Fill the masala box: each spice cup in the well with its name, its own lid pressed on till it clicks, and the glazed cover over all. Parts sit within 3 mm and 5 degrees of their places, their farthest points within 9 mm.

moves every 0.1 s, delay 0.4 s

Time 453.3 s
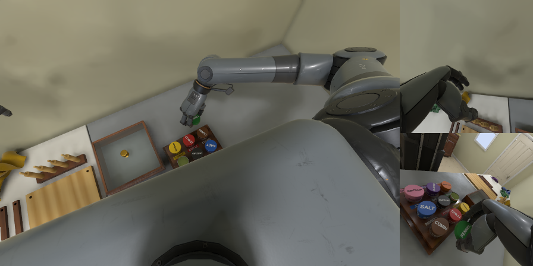C569 R492654321499600499437499422044t517515623i526575624m506576625r487542557e583577318 L366594306498600501590502457058t517490623i527416625m506416624r487460567e376519210 E477569

R487502455500486500500
R490504462500490500500
R493507473500494500500
R496509484500497500500
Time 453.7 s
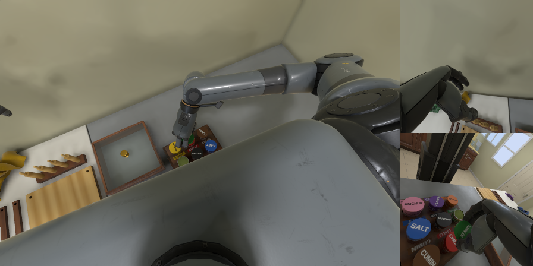C569 R486654302499600499457498410044t517515623i526575624m506576625r487542557e577582318 L366594306498600501590502457058t517490623i527416625m506416624r487460567e376519210 E477569

R498510493
R500510499
R501508500
R500505500
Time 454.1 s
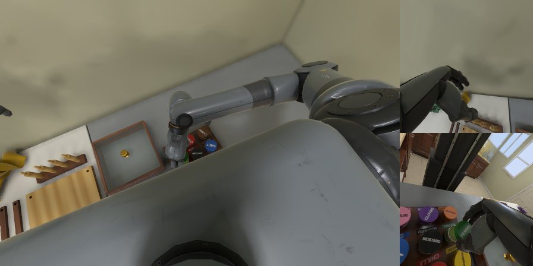C569 R481657285499600499473499404044t517515623i526575624m506576625r487542557e569588318 L366594306498600501590502457058t517490623i527416625m506416624r487460567e376519210 E477569

R500503500
R500502500
Rt500513498m500492498r500501499
hold
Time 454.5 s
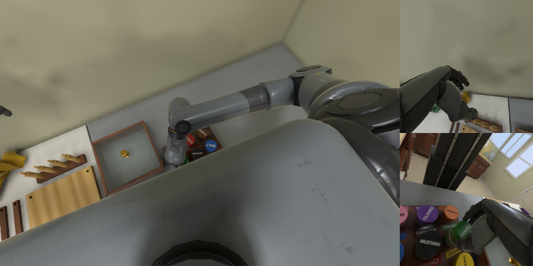C569 R481660284499600499473499404044t517515623i526575624m506576625r487542557e568590317 L366594306498600501590502457058t517490623i527416625m506416624r487460567e376519210 E477569

hold
R502505500t502523496i499489499m500488497r500500501
R504510501t503535491i499483497m500482494
R503511501t504537490i499482496m500481494
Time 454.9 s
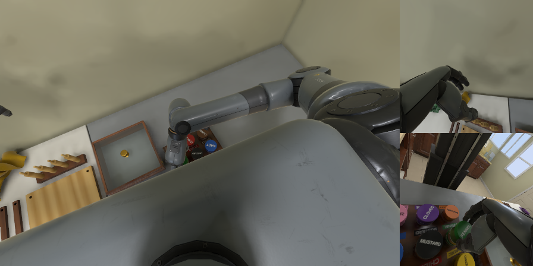C569 R481661284499600499473499404044t517515623i526575624m506576625r486542556e568590317 L366594306498600501590502457058t517490623i527416625m506416624r487460567e376519210 E477569

R501510500t504538489i499481495m500480493
R500509500r500500499
R500508500
R500507500
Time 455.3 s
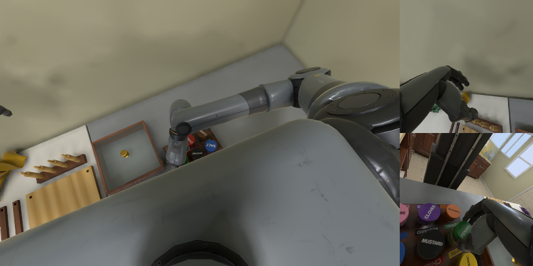C569 R482664284499600499473498404043t516516623i526574625m506576625r486543557e569590316 L366594306498600501590502457058t517490623i527416625m506416624r487460567e376519210 E477569

R500507500
R500507500
R500507499
R500509500
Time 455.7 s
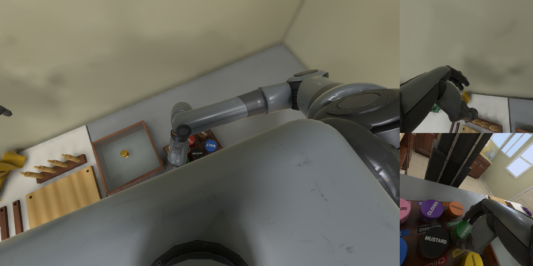C569 R482668284499600499473498404042t516516623i526574625m506575625r486543556e568592315 L366594306498600501590502457058t517490623i527416625m506416624r487460567e376519210 E477569

R501510500
R501510500
hold
hold
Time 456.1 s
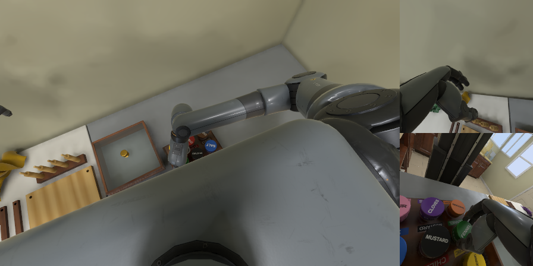C569 R481670285499600499473499404042t515515623i526573624m506575624r486543556e567592315 L366594306498600501590502457058t517490623i527416625m506416624r487460567e376519210 E477569

R501506501t502520497i499491499m500491498
R501503501t500501500i500500501m500500501
R500501501t500499500i500501500m500501500
R500500501t500499500i500501500m500501500
R500499500t500499500i500502500m500501500
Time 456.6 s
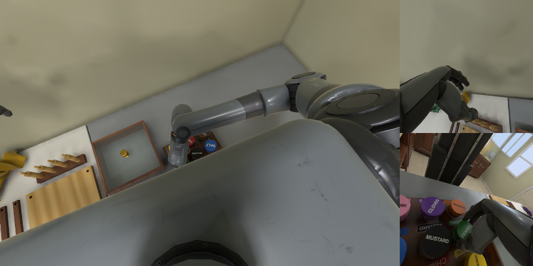C569 R482670285499600499473499404043t515515623i526573624m506574624r486543556e567592315 L366594306498600501590502457058t517490623i527416625m506416624r487460567e376519210 E477569

R500497500t500498500i500502500m500502500
R500489500t501493500i501509500m500509500r500499504
R498480500t501495500i501508500r500499505
R492469501500498500500t501498500m500505500r500500506
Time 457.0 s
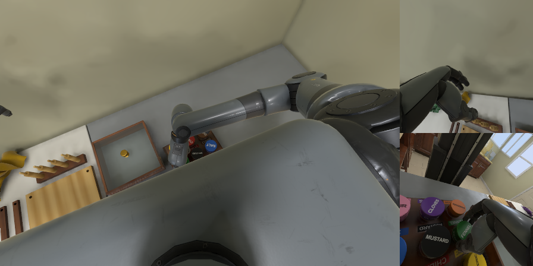C569 R482670284499600499473499404047t515512624i526575625m506577624r486543556e568592314 L366594306498600501590502457058t517490623i527416625m506416624r487460567e376519210 E477569

R483461503500495500500t501505500i500496500m500496500r500499508
R469465504500493500500t501511500i499489500m500489500e468492517
R457475506500493499500t500508500i499493500m500492500
R450486506500492499500t500510499m500497499r500499500
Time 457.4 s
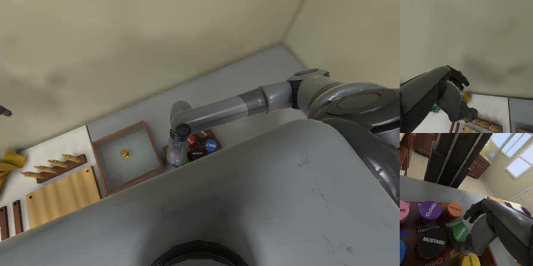C569 R481664284499600499474498404060t516507624i527583625m506585624r487542560e568591316 L366594306498600501590502457058t517490623i527416625m506416624r487460567e376519210 E477569

R447494506500491500500t499500500i500498500m500499500r500499500
R447498506500491500500t500503500i500497500m500497501
R447499506500491501500t500504499i500496499m500498500
R448500506501492501500t502519496i499491498m500492498r500500498
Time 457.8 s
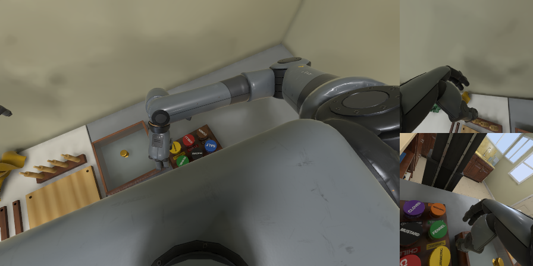C569 R464650287500600499485499401042t517517623i526575625m506576624r487541567e549588322 L366594306498600501590502457058t517490623i527416625m506416624r487460567e376519210 E477569

R449501507501493500500t501500500i500499500m500499500r500501500
R455502506501494500500t501507499i500496499m500495499r500501499
R463504504501496501500t499492502i500504501m500502501r500500501e455483482
R475507503501498501500i500503501e467483487
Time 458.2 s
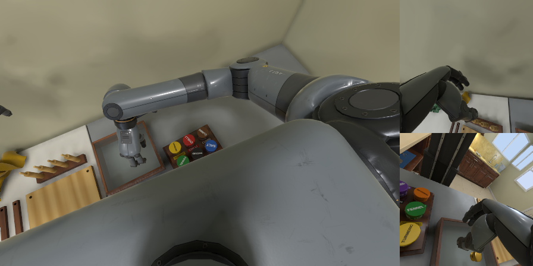C569 R440650290500600499499499400032t517524622i526571624m506573624r487540566e523586319 L366594306498600501590502457058t517490623i527416625m506416624r487460567e376519210 E477569

R486509503e478488491
R494508502500500501500e488492495
R498506502e494494498
R500504501e497496500
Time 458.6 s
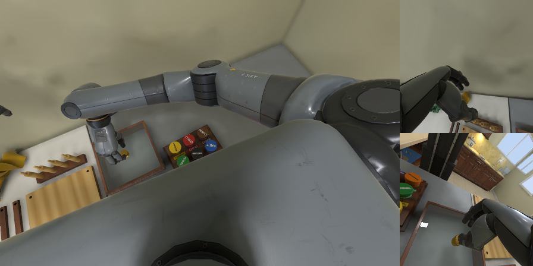C569 R424652292500600500506500400031t517523623i526571624m506571624r487540566e503579312 L367594306498600501590502457058t517490623i527416625m506416624r487460567e377519210 E477569

Re499497502
hold
hold
hold
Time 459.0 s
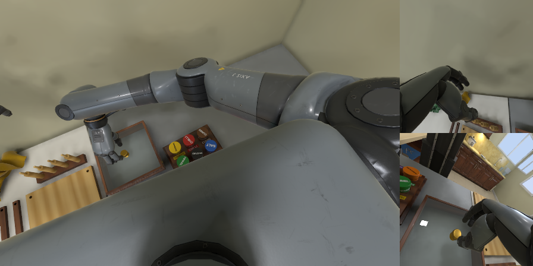C569 R422655293500600500506500400035t517521623i526572625m506572624r487540567e498576310 L366594306498600501590502457058t517490623i527416625m506416624r487460567e376519210 E477569

R500510500e494499495
R500520500e489500489
R499519500e490502487
R499514500t500503500i500496499m500498500e493503489
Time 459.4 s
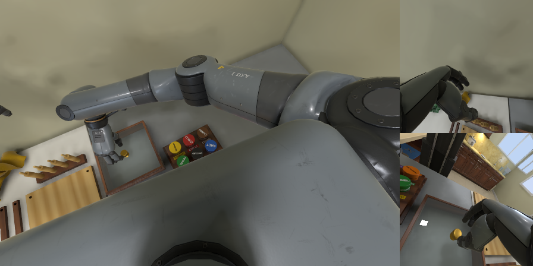C569 R422654293500600500506500400035t517521623i526572625m506572624r487540567e498576311 L366594306498600501590502457058t517490623i527416625m506416624r487460567e376519210 E477569

R500510500t500505500i499494499m500496500
R501506500t500505500i500495500
R501503500t500505500i500497500m500496500
R500502501t500499500i500497500m500496500
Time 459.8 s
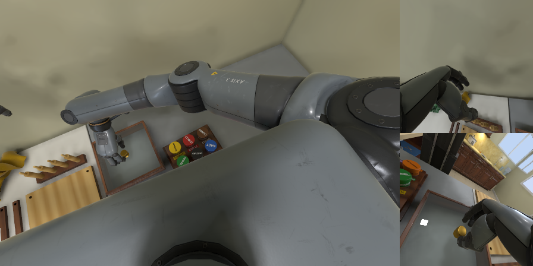C569 R422662293500600500506500400034t517521623i526572625m506572624r487540567e495576305 L366594306498600501590502457058t517490623i527416625m506416624r487460567e376519210 E477569

R500501500i500496500m500496500
Ri500498500m500496500
Ri500502500m500496500
Ri500502500m500496500
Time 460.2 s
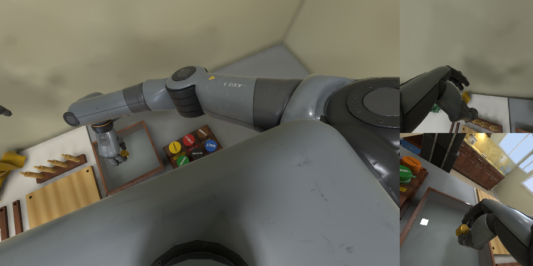C569 R422664293500600500506500400024t517526624i525566624m506567624r487540567e493577304 L366594306498600501590502457058t517490623i527416625m506416624r487460567e376519210 E477569

Rm500496500
R500501500m500496500
R500501500t501508499i500497499m500498499
Rt502521494i499490497m500492496r500500498
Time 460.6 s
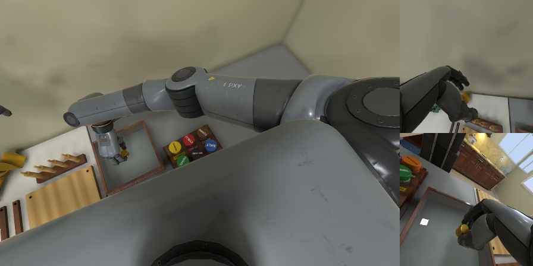C569 R422664293500600500506500400024t517524624i525566624m506562624r487540567e494577304 L366594306498600501590502457058t517490623i527416625m506416624r487460567e376519210 E477569

Rt503526492i499488497m500490495r500500497
Rt502520494i499491498m500491496
Rt503522493i499489497m500490495r500500497
Rr500500497
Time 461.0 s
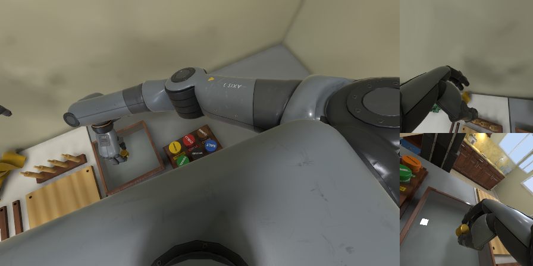C569 R422664293499600500506500400019t517527623i525565624m506560624r487540566e494577304 L366594306498600501590502457058t517490623i527416625m506416624r487460567e376519210 E477569

R501499500t503524492i499488496m500488495
R501497500t503528490i499486495m500487494r500500497
R500492500t504531488i499484494m500485493
R500486500t504534486i499482494m500484492r500501497
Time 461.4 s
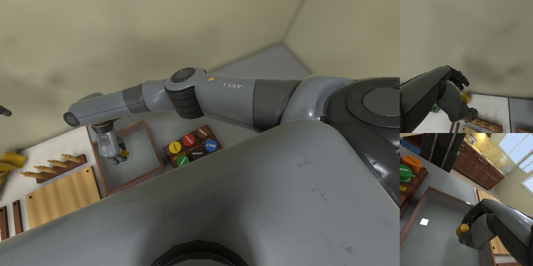C569 R422664293500600500506500400018t516528623i525564624m506560624r487540562e493577303 L366594306498600501590502457058t517490623i527416625m506416624r487460567e376519210 E477569

R500477500
R501469500m500485493r500501498
R503460499i498481493m500486493r500501498
R508455500e516482528
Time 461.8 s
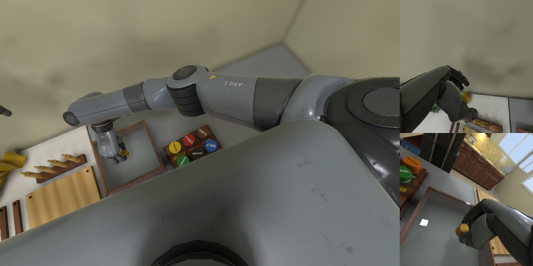C569 R422662293500600500506500400016t517529623i525564624m506559624r487540559e495576306 L367594306498600501590502457058t517490623i527416625m506416624r487460567e376519210 E477569

R524468500500499500500e527485531
R541484500e539493532
R550495500e545497529
R551498499500499500500e544498523
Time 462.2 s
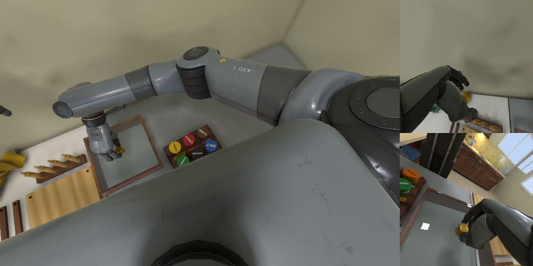C569 R423648293499600500506500400015t516530623i525565625m506558624r487542557e499573313 L367594306499600501590502457058t517490623i527416625m506416624r487460567e376519210 E477569

R551499499e543496519
R550499499499498499500
R549499499t506531487i498480493r500501500
R549499499
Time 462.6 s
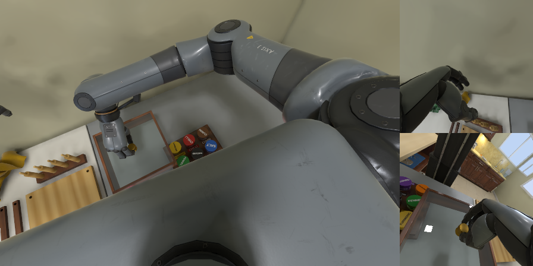C569 R443642293499600501507501400015t516530623i525565625m506558624r487542556e520568329 L366594306499600501590502457058t517490623i527416625m506416624r487460567e376519210 E477569

R550499499500499500500e543491506
R550499499e542488504
R549500499500499499500
R545500499
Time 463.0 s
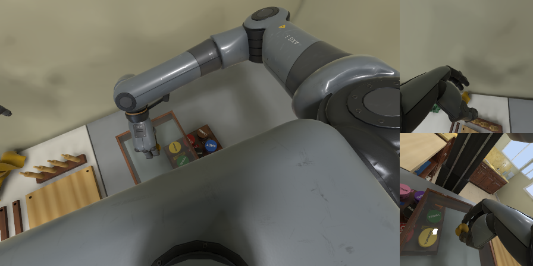C569 R465642292499600500509500400015t516530623i525565625m506558624r486543556e540566334 L367594306499600501590502457058t517490623i527416625m506416624r487460567e376519210 E477569

R539500500500499499500
R532501500
R522503500
R515505499
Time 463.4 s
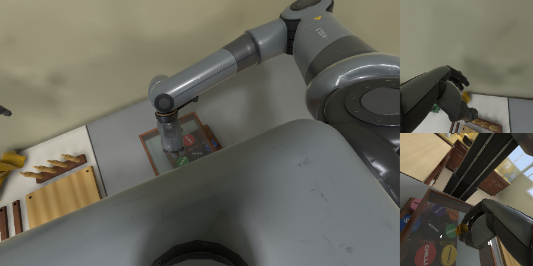C569 R485643292499600500510501400015t517530623i525565625m506557624r486543556e558561334 L366594306498600501590502457058t517490623i527416625m506416624r487460567e376519210 E477569

R507504499
R501503500i498479492m500488494
R499502500
hold
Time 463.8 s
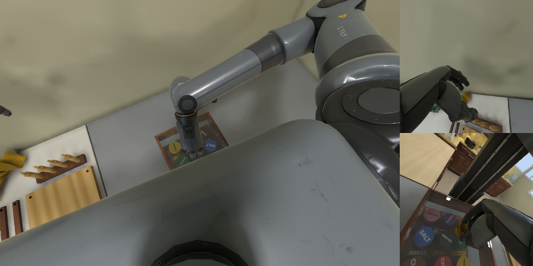C569 R496644292500600500510500401015t517530623i525565625m506557624r486543556e567560333 L366594306498600501590502457058t517490623i527416625m506416624r487460567e376519210 E477569

hold
R501499500
hold
hold
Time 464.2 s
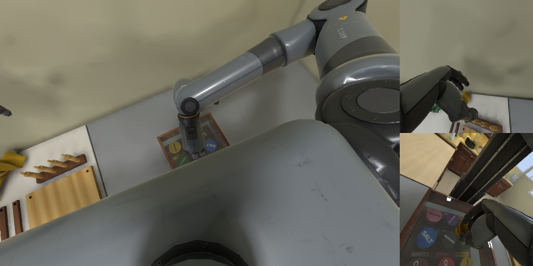C569 R497646292500600500510500401015t517530623i525565625m506557624r486543556e568560332 L366594306498600501590502457058t517490623i527416625m506416624r487460567e376519210 E477569

R502503500499498500500
R504508501498497499500
R503513501499497499500
R502514501499498499500
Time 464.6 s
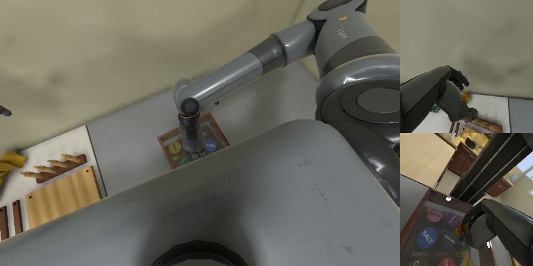C569 R497646292500600500510500401015t517530623i525565625m506557624r486543556e568560332 L366594306498600501590502457058t517490623i527416625m506416624r487460567e376519210 E477569

R501513501e494505500
R500510500
R500508500
R500506499
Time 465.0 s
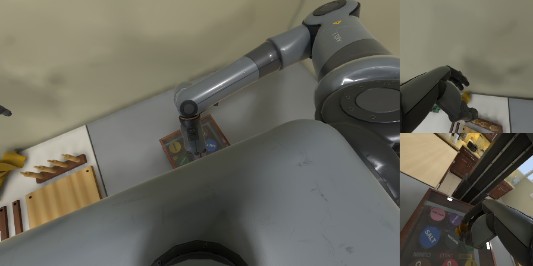C569 R498652292501600498515498401015t517530623i525565625m506557624r486543556e566564332 L366594306498600501590502457058t517490623i527416625m506416624r487460567e376519210 E477569

R500506499
R500506500
R500506500
R500505499
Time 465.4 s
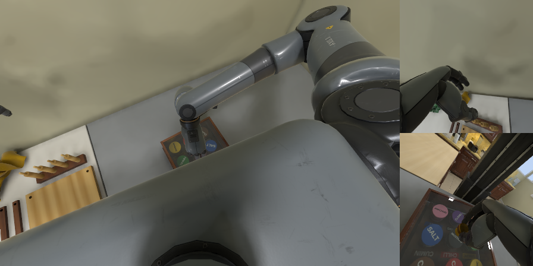C569 R498656292501600498515498401015t517530623i525565625m506557624r486543556e565566332 L366594306498600501590502457058t517490623i527416625m506416624r487460567e376519210 E477569

R501505498
Ri498479492m500490496
R501505498
hold
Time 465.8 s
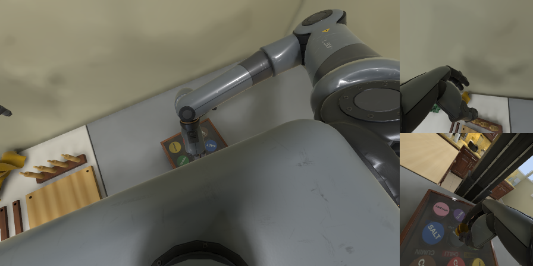C569 R498659293501600498515498401014t517530623i525565625m506556623r486543556e564567331 L366594306498600501590502457058t517490623i527416625m506416624r487460567e376519210 E477569

hold
R501500498
R502494498
R501487498
R501480499
R501479500
R500482499
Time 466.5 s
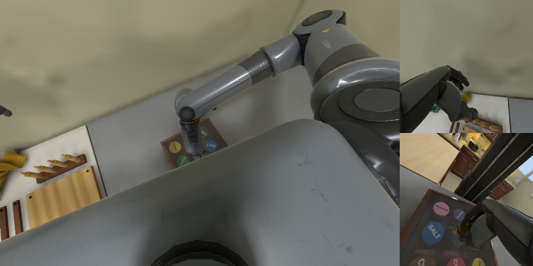C569 R498658293501600498515498401014t517529623i525565625m506556624r486543556e564567331 L366594306498600501590502457058t517490623i527416625m506416624r487460567e376519210 E477569

R500487500
R499491501
R499495500
R500497499
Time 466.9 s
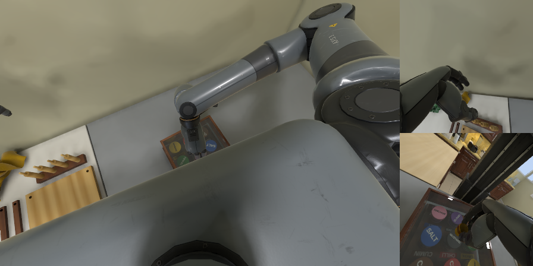C569 R498651292501600498515498401014t517530623i525565625m506556624r486543556e566563332 L366594306498600501590502457058t517490623i527416625m506416624r487460567e376519210 E477569

hold
hold
hold
hold
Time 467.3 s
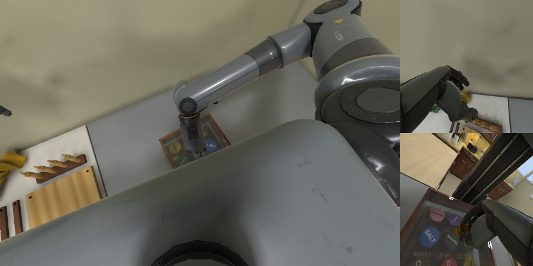C569 R498648292501600498515498401014t517530623i525565625m506556624r486543556e567562332 L366594306498600501590502457058t517490623i527416625m506416624r487460567e376519210 E477569

R497502499501500499500
R493507498501501498500
R494510498e488506501
R497511498501501499500e492506500
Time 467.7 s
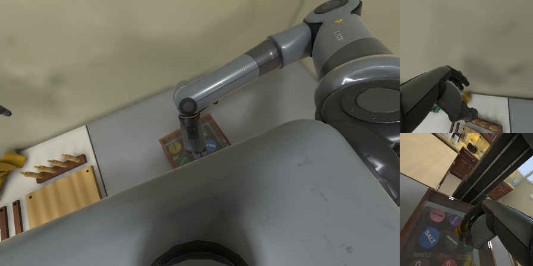C569 R498648292501600498515498401014t517530623i525565625m506556624r486543556e567562332 L366594306498600501590502457058t517490623i527416625m506416624r487460567e376519210 E477569

R499510499e495504500
R500508499500500500500
R500506500
R500506500
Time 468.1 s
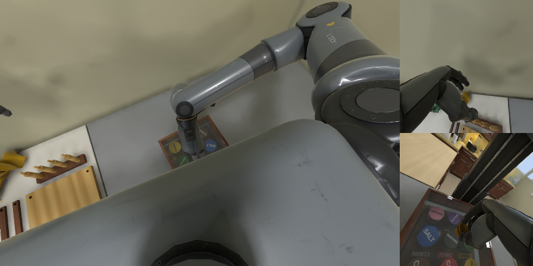C569 R496652292503600499514498401014t517530623i525565625m506556624r486543556e563565333 L366594306498600501590502457058t517490623i527416625m506416624r487460567e376519210 E477569

R500506500
R500506500
R500505499
R500504499
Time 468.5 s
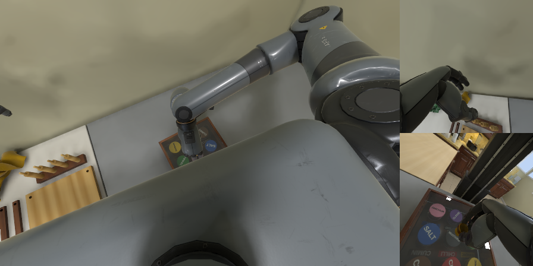C569 R496657292504600499513499401014t517530623i525565625m506556624r486543556e561566332 L366594306498600501590502457058t517490623i527416625m506416624r487460567e376519210 E477569

R500502500
R500501500
Rt503531487i498478491m500491495
hold
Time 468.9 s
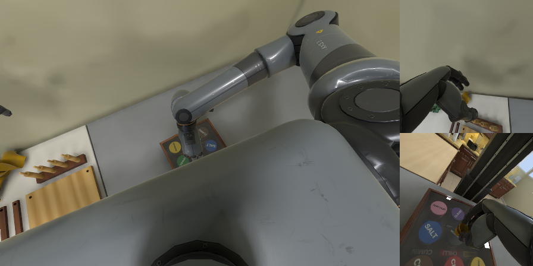C569 R496660292504600499513499401014t517530623i525565625m506556624r486543556e561568332 L366594306498600501590502457058t517490623i527416625m506416624r487460567e376519210 E477569

hold
R501501500t502517495i499489496m500495498
R501502500t501500500i500500501m500499500
Rt500499500i500501500m500501500
Rt500499500i500502500m500502500
Rt500499500m500503500
Rt500498500i500502500m500503500
